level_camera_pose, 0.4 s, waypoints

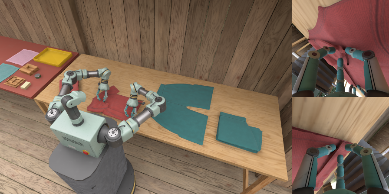R -158 1197 893, -19 84 -51, -31 -54 -78, 28, tips 0 -22 147, 19 11 147, -19 11 147. L -415 1195 1077, -19 84 -51, 30 55 78, 31, tips 0 24 147, 20 -12 147, -20 -12 147. Base. Camera 1226, -2 74 67, 100 3 0
R461799473481584449469446422028t500500500i500500500m500500500 L396799519481584449530555578031t500500500i500500500m500500500 B500500500

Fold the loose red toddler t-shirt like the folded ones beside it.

R464792483486591461467459415032t500498500i502502500m498501499 L400791529486592463533539586032t500501500i501499500m498499500
